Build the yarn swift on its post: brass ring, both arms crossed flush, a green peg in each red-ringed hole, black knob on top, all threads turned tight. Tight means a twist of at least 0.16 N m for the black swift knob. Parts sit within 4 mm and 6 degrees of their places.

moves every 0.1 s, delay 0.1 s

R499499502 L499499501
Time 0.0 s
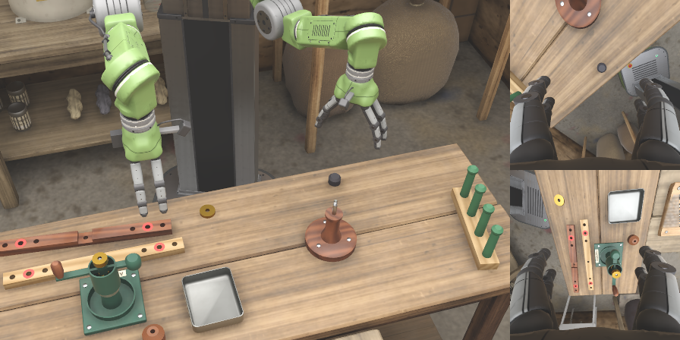C546 R448727464500600500521500402126t518426647i518574647m482574647r482426647e430679538 L555753528498600494413501550126t518574647i518426647m482426647r482574647e514717591

hold
hold
Le501508498
Re500499499 Le502509497
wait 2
R499498501
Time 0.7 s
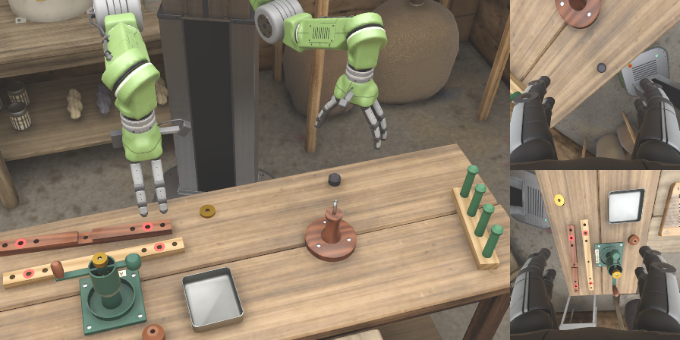C546 R448727464500600500521500402126t518426647i518574647m482574647r482426647e430679538 L555753528498600494414501550126t518574647i518426647m482426647r482574647e515719590

hold
hold
B502504507
B506511521
B511520537
B515528551
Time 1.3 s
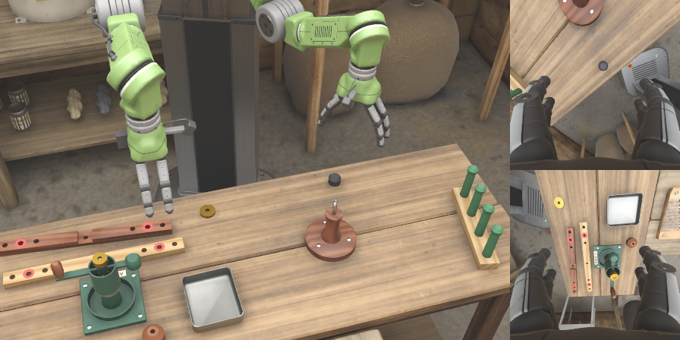C546 R456727462501600500525500403126t518426647i518574647m482574647r482426647e439679533 L560752530499600493412502547126t518574647i518426647m482426647r482574647e521719590

B518535562
B520538568
B519538568
B518535564
B515529555
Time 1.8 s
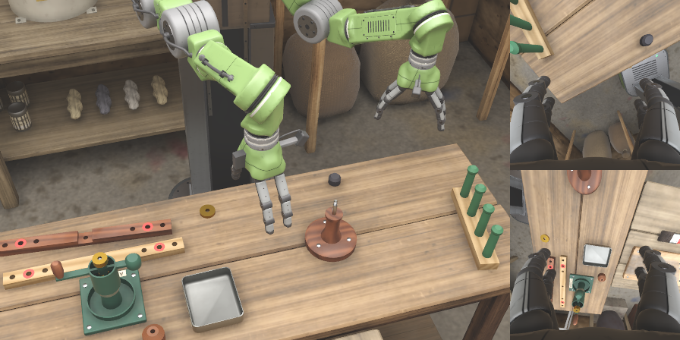C546 R514728453500600501547501412126t518426647i518574647m482574647r482426647e480679519 L600754544499600494403501525126t518574647i518426647m482426647r482574647e545719594

B511522541
B507513525
hold
hold
hold
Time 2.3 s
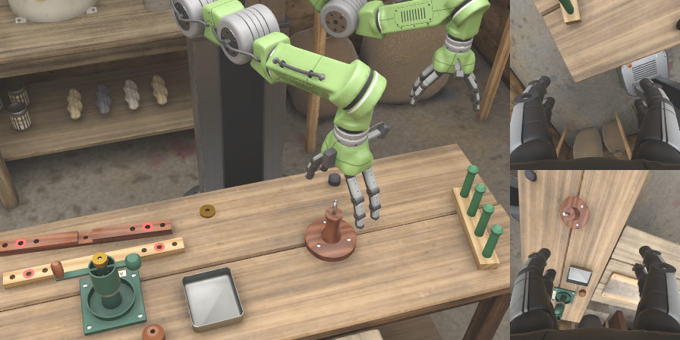C546 R540727455499600500557500418126t518426647i518574647m482574647r482426647e494679516 L615753554500600493401501514126t518574647i518426647m482426647r482574647e553719597

hold
hold
hold
hold
hold
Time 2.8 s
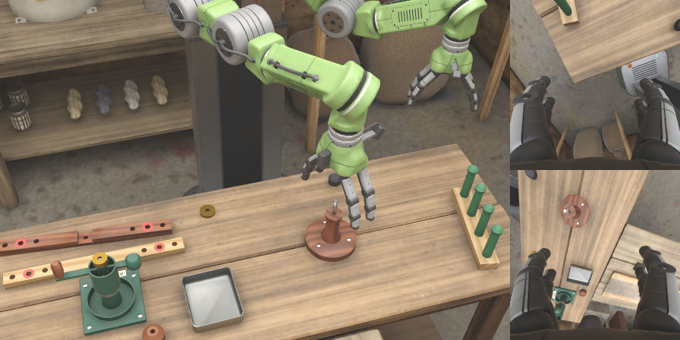C546 R539727454500600500556500417126t518426647i518574647m482574647r482426647e494679516 L614753554500600493401501514126t518574647i518426647m482426647r482574647e553719596

hold
hold
hold
hold
hold
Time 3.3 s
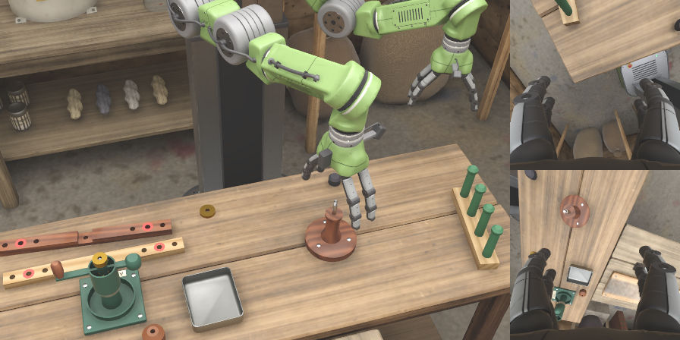C546 R538727454500600500556500417126t518426647i518574647m482574647r482426647e494679516 L614753554501600493401501514126t518574647i518426647m482426647r482574647e553719596

hold
hold
hold
hold
hold
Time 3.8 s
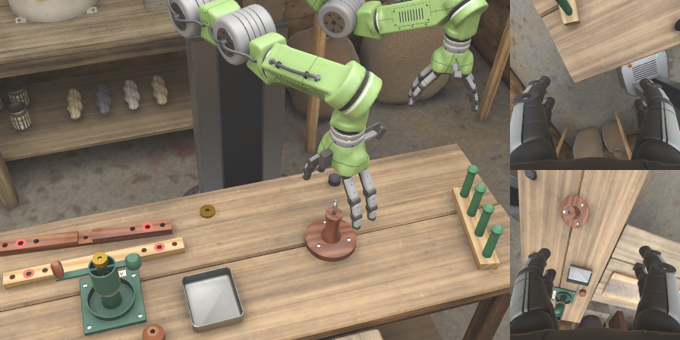C546 R539727454500600500556500417126t518426647i518574647m482574647r482426647e494679516 L614753554500600493401501514126t518574647i518426647m482426647r482574647e553719596

hold
R496502504498500499500t500504500i500496500m500496500r500504500 Lt500496500i500504500m500504500r500496500
R491506507496499497500t500509500i500491500m500491500r500509500 Lt500490500i500510500m500510500r500490500
R482513513494499495500t500512500i500488500m500488500r500512500 Lt500488500i500512500m500512500r500488500
R475518518491498494500t500510500i500489500m500489500r500511500 Lt500490500i500511500m500511500r500489500
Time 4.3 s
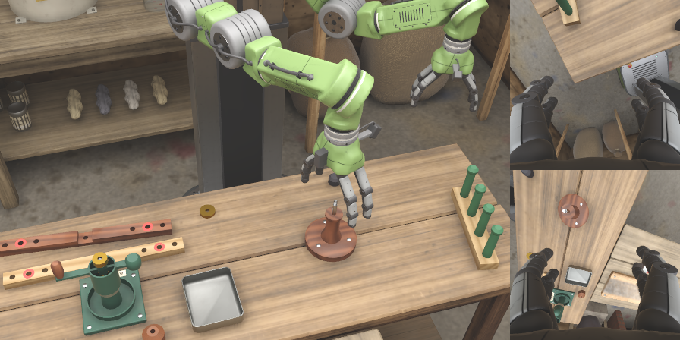C546 R536730457504600495557493418115t518435647i518565647m482565647r482435647e489688521 L614753554500600493401501514114t518565647i518435647m482435647r482565647e553719596

R468524523489498493500t500507500i500489500m500489500r500511500 Lt500493500i500511500m500511500r500489500
R463527527488497493500t500506500i500489500m500489500r500511500 Lt500494500i500511500m500511500r500489500
R461530529489497495500t500505500i500489500m500489500r500511500 Lt500495500i500511500m500511500r500489500
R461532528491497496500t500506500i500489500m500489500r500511500 Lt500494500i500511500m500511500r500489500
R462532527493497498500t500507500i500489496m500489496r500511496 Lt500493500i500511500m500511500r500489500
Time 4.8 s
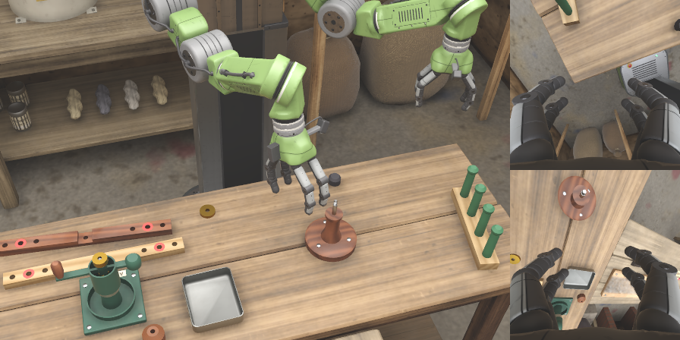C546 R517745470516595475559470425088t518445647i518549647m482549647r482451647e469715546 L614753554500600493401501514088t518555647i518451647m482451647r482549647e553719596

R462532527495498500500t500508500i500489492m500489492r500511492 Lt500492500i500511500m500511500r500489500
R462532528498498502500t500509500i500488486m500488486r500512486e473526539 Lt500492500i500512500m500512500r500488500e500499500
R462532528500498503500t500509496i500489487m500489487r500511487 Lt500491500i500512500m500512500r500488500
R463532527501497504500t500509492i500491491m500491491r500509491 Lt500491500i500505500m500505500r500495500
R463531526503497505500t500509489i500497496m500497496r500503496 Lt500492500i500505500m500505500r500495500
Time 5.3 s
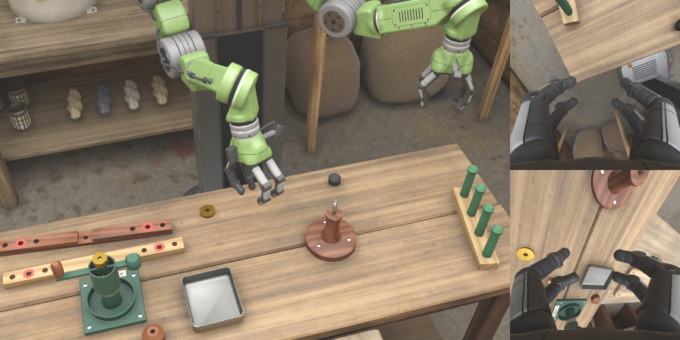C546 R497762484515594471563468430056t518459644i518531632m482531632r482469632e455727568 L614753554500600493401501514059t518542647i518467647m482467647r482533647e553719596

R463533526506498506500t500511487i500497499m500497499r500503499 Lt500489500i500503500m500503500r500497500
R464532526509498507500t500510492 Lt500496499i500508498m500508498r500492498
R464533525511497507500t500507500i500491497m500491497r500509497 Lt500499500i500501500m500501500r500499500
R465534524513497507500t500495505i500499500m500499500r500501500 Lt500497500i500501500m500501500r500499500
R470533521513498506500t500498498 Lt500490499i500511498m500511498r500489498
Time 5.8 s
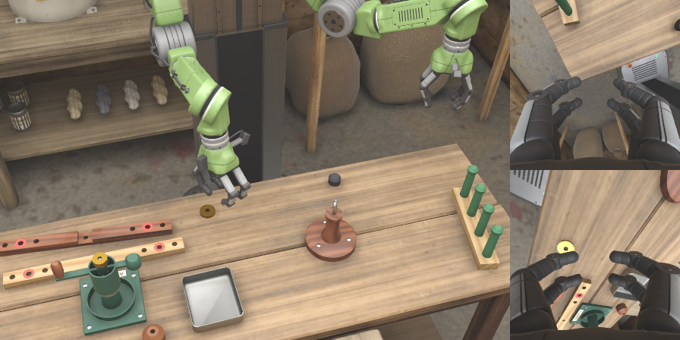C546 R477780498506599488570487429038t518470635i518524629m482524629r482476629e450728578 L614753554500600493401501514048t518534647i518471646m482471646r482529646e553719596

R477530517511499505500t500501495 Lt500499500i500499500m500499500r500501500
R485523510507499504500 Lt500499500
R492515505504499502500t500501499i500497499m500497499r500503499
R497507502t500502500i500501500m500501500r500499500
hold
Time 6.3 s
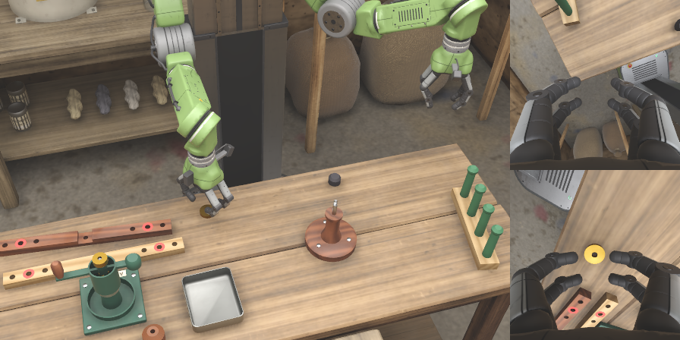C546 R470791503501600500571500430039t518471631i518526630m482526630r482474630e450730578 L614753554500600493401501514044t518530647i518470646m482470646r482530646e553719596

hold
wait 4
L499499502
hold
hold
hold
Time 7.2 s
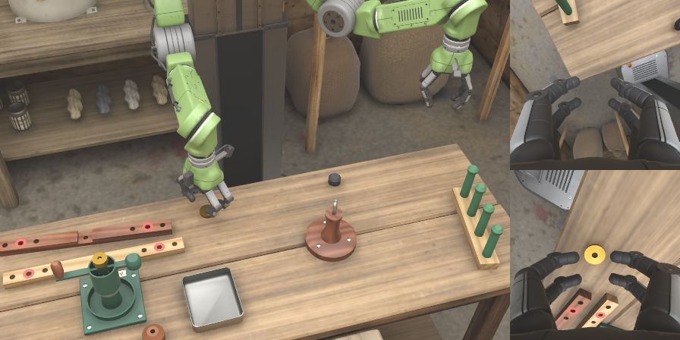C546 R470791503500600500571500430040t518472631i518528630m482528630r482472630e450730578 L614753554500600493401501514044t518530647i518470646m482470646r482530646e553719597

R500504501e500494500
R501510502
R501517502
R501521502
R500517501
